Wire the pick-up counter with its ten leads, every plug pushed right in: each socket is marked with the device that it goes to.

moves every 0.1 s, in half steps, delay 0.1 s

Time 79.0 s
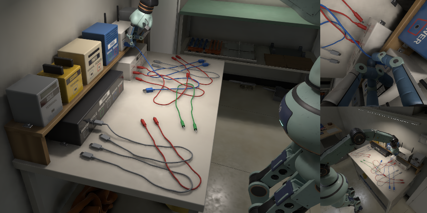C533 R475599537469595509409468526013t500529602i508500645m494497644e563512490

R479504506i489516498m500524504
R475504507i489516499m499524504
R470506507
R469506507
R469508509
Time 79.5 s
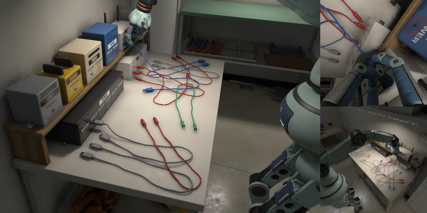C533 R473599538469595508409468526013t500529602i506498644m492499645e562514490

R476510509i499507502m504507501
R491510505i498513502m506512501
R504510501i497519503m508518501
R510508498i498522504m506519502
R504508499i497521503m506520501
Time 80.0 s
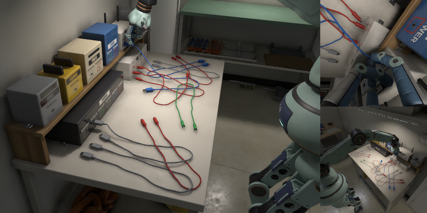C533 R475599537469595509409468526013t500529602i507502646m494502646e564510490

Ri494519501m507517500
R490506502
hold
hold
Ri510506500m490506500
Ri511506499m489506499
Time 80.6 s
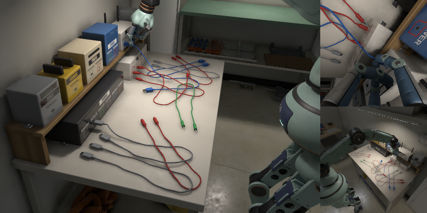C533 R476599537469595509409468526018t500529602i507509648m494509647e564510489

Ri511506499m489506499
Ri510510499m490510499
Ri512514500m488515501
Ri505505502m494507502
R502498499i500497502m499497502
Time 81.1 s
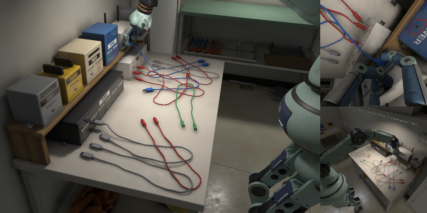C533 R474600537469594509409467526042t500529602i522520645m479520645e564511490

Ri496492501m503492501
Ri496493500m503492500
hold
hold
R502494499i500499500m500499500
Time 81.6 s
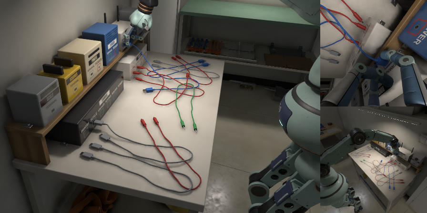C533 R475600537468594509409467525035t500529602i520513647m480513647e564511489

R510486498
R530480493
R549478489
R570480483
R585486477499502498500
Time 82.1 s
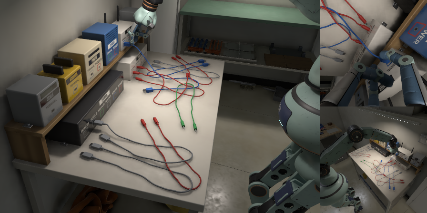C533 R482596535468594509409467525034t500529602i520512647m480512647e571499487

R587496477498510494500
R575506479495522493500
R566516482496538489500
R557524486497550486500
R550530486497556486500
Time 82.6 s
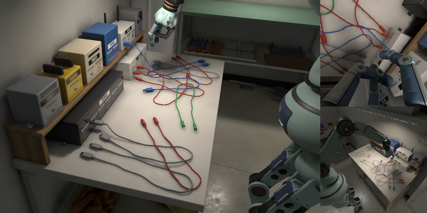C533 R504597530476596513415473545034t500529602i520512647m480512647e578488482

R548530487500558489500
R549530489504556492500
R550530486504556494500
R550530486508556497500
R550530486508554499500
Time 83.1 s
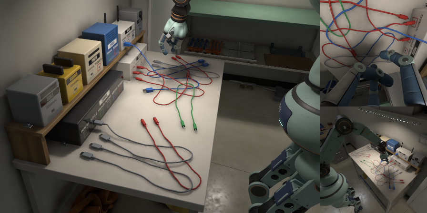C533 R518605526493597523448477582034t500529602i520512647m480512647e578487479

R550530486510552503500
R548530487510550505500
R550532486509550507500
R551534488510548509500
R539540490507536508500
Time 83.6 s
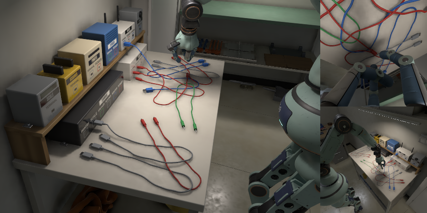C533 R532614523502595532493468594034t500529602i520512647m480512647e577486477

R529548492505526507500
R516542496503514503500
R506530498501506502500
R502518499
R500506500
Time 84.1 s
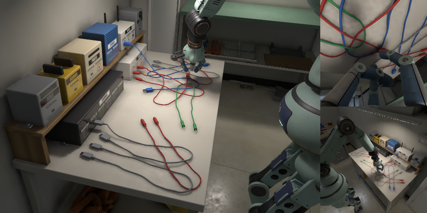C533 R537624521504593535510465593034t500529602i520512647m480512647e573491478

hold
hold
R489514498
R480528497
R480534499
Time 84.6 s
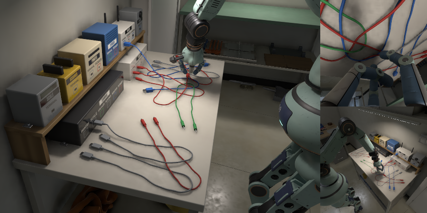C533 R535627521504594535510465593034t500529602i520512647m480512647e571494479

R487534498
R494528500
R498518501
R500510500
hold
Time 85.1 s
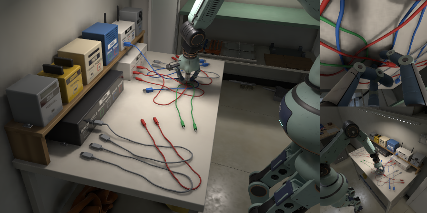C533 R533634521504594535510465593034t500529602i520512647m480512647e567499480

hold
Ri502500500m503498501
Ri497498500
hold
Rm503498500
Ri497498500m503497500
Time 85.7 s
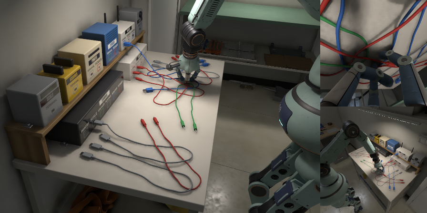C533 R533633521504593535510464593031t500529602i517510647m481511648e567498480

Ri496498500
Ri496497500
R498502501500500500500i496497499
Ri495497498
Ri495497498
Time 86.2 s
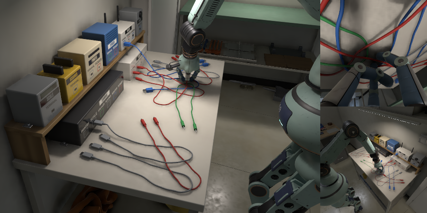C533 R533633521504593536510464593026t500529602i512507646m483510649e567498480

Ri495497498
Ri495497498
Ri495497498
R500500500i495498499
Ri496498499
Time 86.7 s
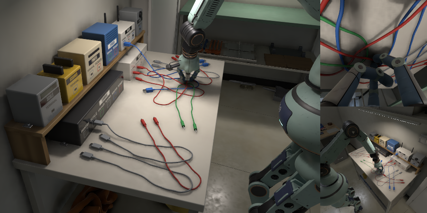C533 R533633521504593536510464593020t500529602i505503644m483510648e567498480

R500498500m501498500
Rm502498500
Rt500499500
Rt500498500
hold
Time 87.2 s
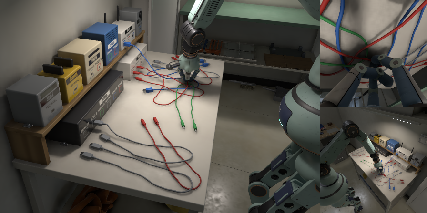C533 R533633521504593535510464593016t500528602i503502643m485508648e567498480

Rt500499499m506497498
Rt500500498m507497497
Rt500501497m507497496
Rm507496496
Rt500501500
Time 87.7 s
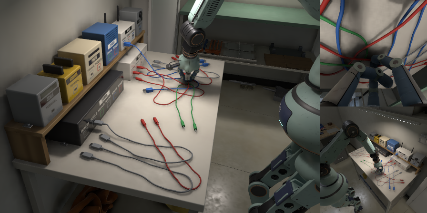C533 R533633521504593535510464593013t500528599i503501643m490506646e567498480

hold
Rm506497497
Rt500499499
Rt500499500
Rm506497497
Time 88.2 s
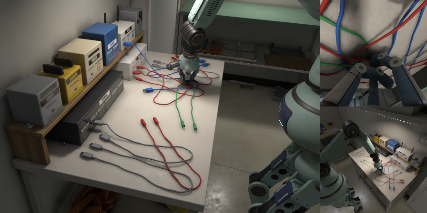C533 R533633521504593535510464593012t500527599i504500643m491505646e567498480

Rt500499499
Rt500500498
Rm506497497
R500496500
R500484500t500500501
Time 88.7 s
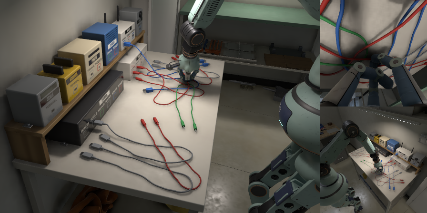C533 R533633521504593535510464593011t500527598i505500644m492504646e568498480

R500472500t500500502
R500470500t500500501
R500472500t500500498
R500486500t500499499
Rt500499499
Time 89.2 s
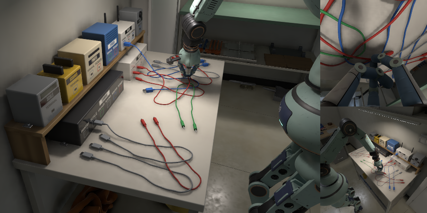C533 R533626521504593535510464593011t500527598i505500644m492504645e571493478

Rt500500499
hold
R502498499t500501500
R507492495500504500500
R517486489500510500500t500500501
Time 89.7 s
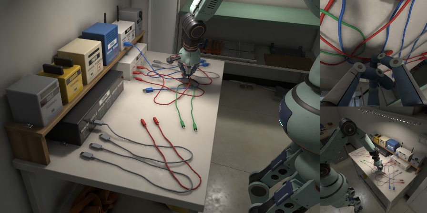C533 R534625521504593535511464593011t500527598i505500644m493504645e571493478

R532480478500518500500t500500502
R542478463500526500500t500500501
R550486450500532500500t500500498
R551500441500534500500t500499499
R544514439499534498500t500499499
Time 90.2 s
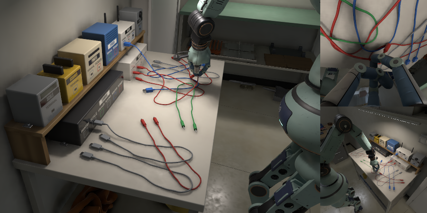C533 R545622510512593534533464587011t500527597i505500644m493504645e575487472

R536522440499532498500t500500499
R527530445499526498500t500500499
R520536455500520500500t500501500
R512536470500512500500t500500501
R505530485499506498500t500501502
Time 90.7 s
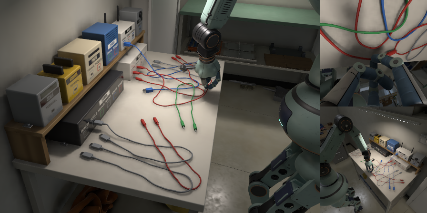C533 R552630496519593530551464578011t500527597i505500644m493504645e570491468

R502520495t500501502
R501512497t500501502
Rt500500501
Rt500499499
Rt500499500
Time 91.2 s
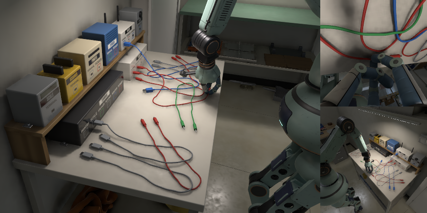C533 R553633496521593530552464577011t500528599i505500644m493504645e567493468

Rt500499499
Rt500499499i502504500m497502500
Rt500500498
Rt500500499
Rt500501501i503503500m497502500
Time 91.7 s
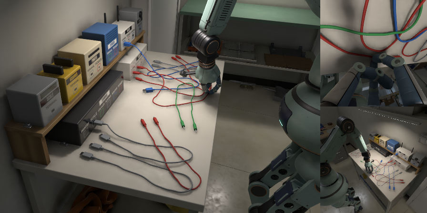C533 R553633496520593530552464577014t500527598i506503644m490506645e568493468

Ri503502500m497502500
Rt500501502i503502500m497502500
Rt500500501i504503501m496502500
Rt500499499i505503501m496502500
Rt500499500m496502501
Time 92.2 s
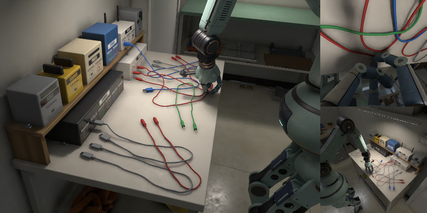C533 R553633496520593530552464577022t500527599i511507644m486508645e568493468

Rt500499499i505503501m495503501
Rt500500498i505503501m495503501
Rt500500499i505503502m495503501
Ri506503502
R500498500m498501500
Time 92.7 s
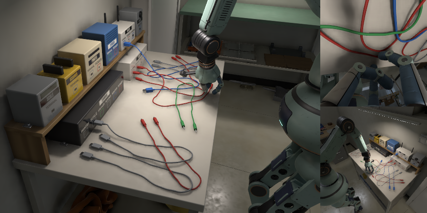C533 R553633496520593530552464577032t500527598i518511646m479512647e568493468

R500488500t500501501
R500472500t500501502
R498448501t500501502
R494434502497496499500t500501502
R486440503490484497500t500501503
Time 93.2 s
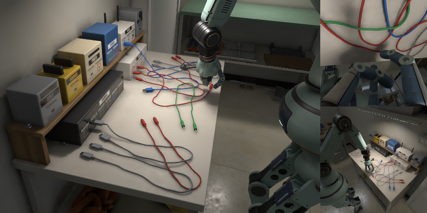C533 R552623496520593529551464578036t500528600i521512647m479513646e574485466

R474454505485472495500
R464476507480460492500t500500501
R456494508476450492500
R456500508475446494500
R456500508476444498500
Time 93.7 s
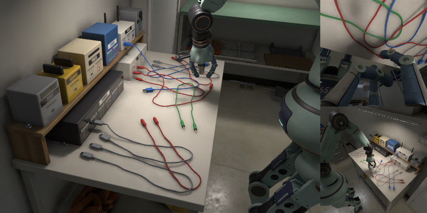C533 R542616497516597518514480597036t500528602i521512647m479513646e577484469

R456500508478444499500
R454502508480444503500
R454502508481442505500
R456500508482440509500
R458500507484442510500
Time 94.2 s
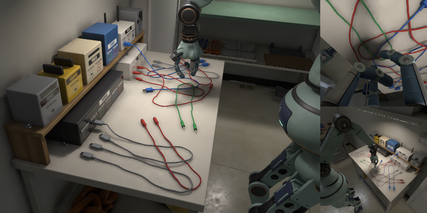C533 R530617499507600505462497593036t500528602i521512647m479513646e575487473

R453500506486440514500
R453500506488440515500
R456500508491440516500
R458502507495442517500
R456500508499442520500
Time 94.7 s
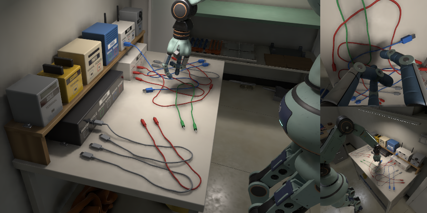C533 R517617500493600496419496559036t500528602i521512647m479513646e573490477

R455500506499442522500
R455502506502442523500
R458502507506444523500
R456500508509444524500
R457502505513444523500
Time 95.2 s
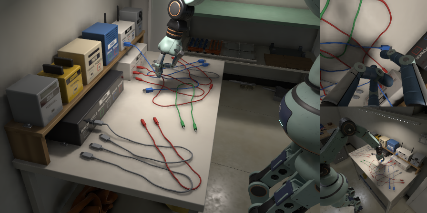C533 R504617502476597491403476509036t500528602i521512647m479513646e572493480

R461510504514448521500
R469522503511460517500
R480534503507474512500
R491532503505488507500
R498524501
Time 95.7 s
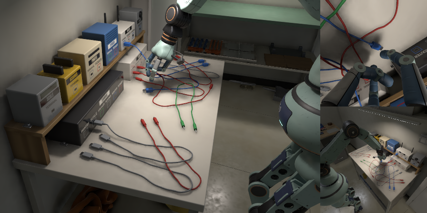C533 R497623503466594490410465476036t500528602i521512647m479513646e568499482

hold
hold
hold
hold
R502516493
R503532486500498500500
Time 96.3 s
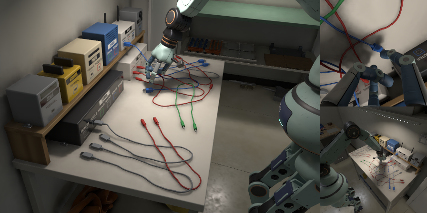C533 R497624503465593491410464476036t500528602i521512647m479513646e567500482

R503540486
R503536490
R504532494
R502520499
R500510500
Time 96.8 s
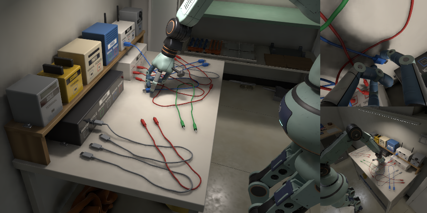C533 R497634500466593490410464475036t500528602i521512647m479513646e564505483

hold
Rm500499500
Rm501499501
R500504500
R500500500m501498501
R502494499i500500499
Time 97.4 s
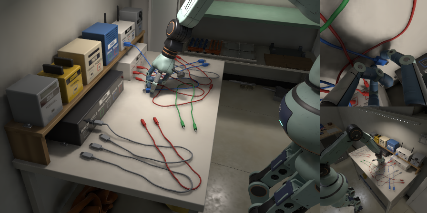C533 R497634500465593490410464475036t500528602i521512647m479513647e564505483

Rm500498500
R500496500m499500499
hold
hold
Ri496498501m505498501
Rm505498501
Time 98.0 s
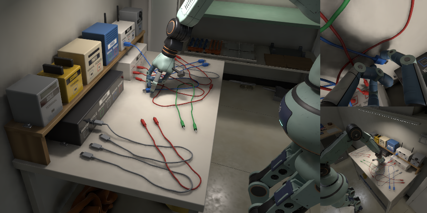C533 R498633500466593490410464475036t500528602i521512646m478511646e564504482

Ri496498501
Ri496497501m504498501
Ri496497500m504498500
Ri496497500m504498500
Ri496498500m505498500
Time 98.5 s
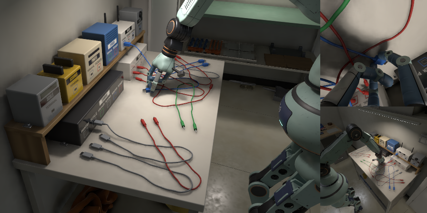C533 R498633500466593490410464475027t500528602i516509648m485508648e564504482

Ri495498500
Ri495499500m505499500
Ri495499500m506499499
Ri494500500
Ri493500499
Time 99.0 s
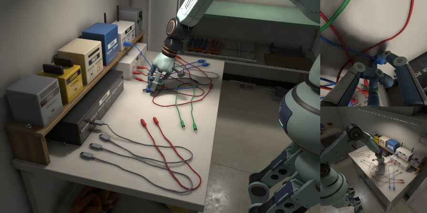C533 R498633500465593490410464475025t500528602i515508650m486508650e564504482

hold
R502496499m507499498
R504488501
R510474503i493499498
R511462502
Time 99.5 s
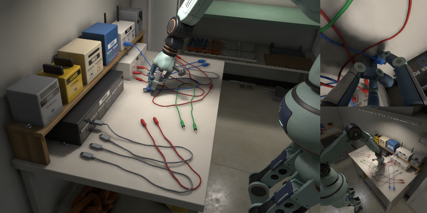C533 R499630501465593490410464475025t500528602i515509650m486508650e566502482

R511466502
R507474502
R504486501
hold
R500500500
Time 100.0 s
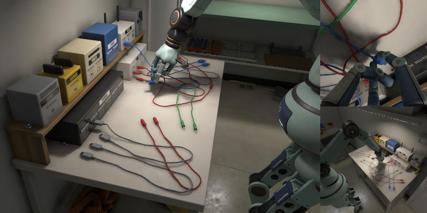C533 R501624501465593490410464475025t500528602i515508650m486508650e569497481

hold
Ri494496496m506497496
Ri485491491m515492491
Ri485492491
Ri486496493m514496493
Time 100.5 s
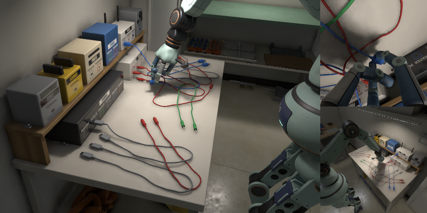C533 R500624501466593490410464475022t500528602i514503648m486503648e569497481

Ri486500494m514499494
Ri487501495
hold
hold
hold
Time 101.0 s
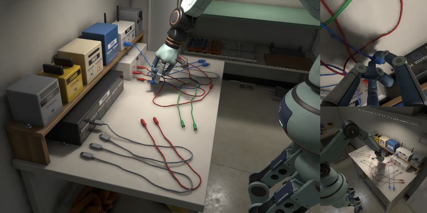C533 R500624501466593490410464475022t500528602i514504648m486504648e569497481

hold
R500488500
R499476498
R494466489501504497500
R487464477502510495500
R479478459504516492500
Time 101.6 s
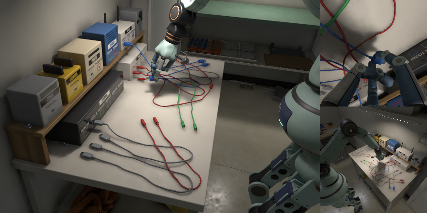C533 R499617498467594492408466478022t500528602i514504648m486504648e571493478

R472498446504522492500
R467510440504524494500
R464514436505524496500
R465514434504526501500
R468514435502524506500
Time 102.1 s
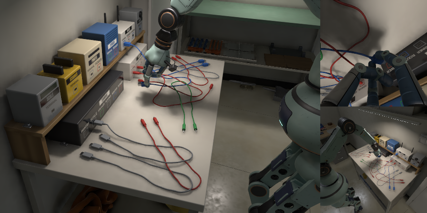C533 R491619483471596503404471498022t500528602i514504648m486504648e565495466

R469514437501522508500
R467516438500522511500
R461518452498518511500
R459522468497512510500
R456524490498508505500
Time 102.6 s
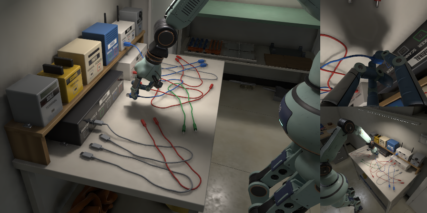C533 R480624469464593508408463514022t500528602i514504648m486504648e559501458

R455524504
R465518509
R479512506
R492504503
R498502501
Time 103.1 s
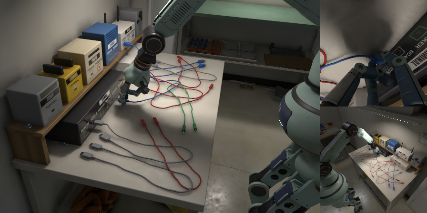C533 R472628470464593508408463515022t500528602i514504648m486504648e555508458

hold
hold
R502498512496502499500
R504498524494506500500
R501498527494506500500
R500498523496504499500
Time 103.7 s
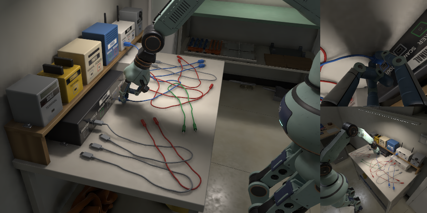C533 R473628473464593507409463519022t500528602i514504648m486504648e555508461

R498500511
hold
R500500500
hold
hold
hold
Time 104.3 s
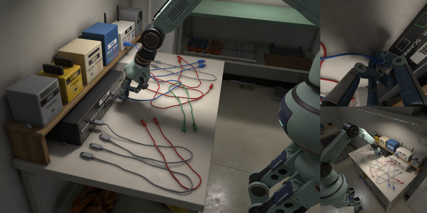C533 R473628475464593506409463520022t500528602i514504648m486504648e555508462

R496500501500498500500
R494500502500496500500
R494500502
R494500502
R492500503
R492500503
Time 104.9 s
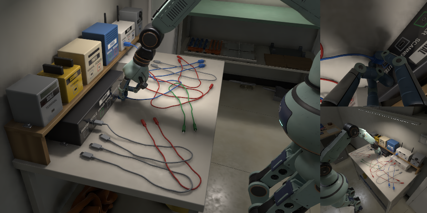C533 R471628476464593505409463519022t500528602i514504648m486504648e555509462

R492500503
R490500502
R484500504
R479502506
R475502507
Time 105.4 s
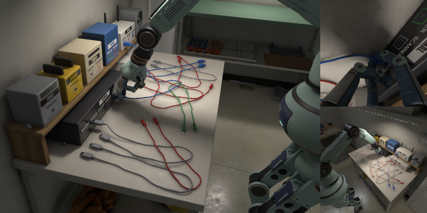C533 R469628477464593505409464519022t500528602i514502647m486502647e554511463

R475500507
R484500504
Rt500499497
R496500501t500498494
R504500499
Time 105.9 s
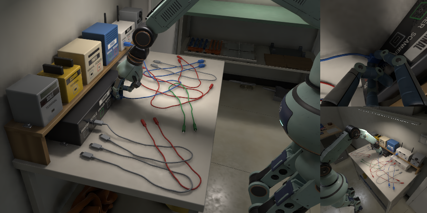C533 R466628477464593505409463519021t500527600i514501647m487500647e553513463

R506500498t500500498
Rt500502504
Rt500502506i486500495
hold
Ri505504500m494504500
